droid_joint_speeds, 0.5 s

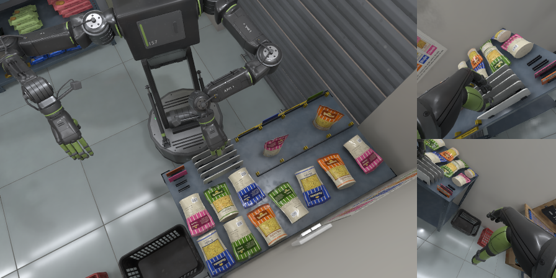R joints 74 93 -58 121 88 -68 19, 402 -380 244, -1 1 -100, 98 19 -1, 96, tips 15 -12 123, 21 106 124, 4 106 125, -13 107 122, -28 104 102. L joints 79 24 -89 102 40 -88 87, 527 52 104, 4 3 -100, -99 -15 -4, 13, tips 15 -33 125, 24 -61 126, 6 -61 125, -10 -40 66, -22 -39 59. Torso joints 463. Base. Camera 919 -42 1170, -38 8 -92, 30 95 -4

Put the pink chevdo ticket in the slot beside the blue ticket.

[0.00, 0.00, 0.00, 0.00, 0.00, 0.00, 0.00, 0.00, 0.000, 0.000, 0.000, 0.000, 0.000, 0.000, 0.000, 0.000, 0.000, 0.000, 0.000, 0.000, 0.000, 0.000, 0.000, -0.05, -0.80, -0.02, -0.92, -0.03, 0.13, -0.03, 0.86, 0.000, 0.000, 0.000, 0.000, 0.000, 0.000, 0.000, 0.000, 0.000, 0.000, 0.000, 0.000, 0.000, 0.000, 0.000, 0.001, 0.000, 0.000, 0.000]
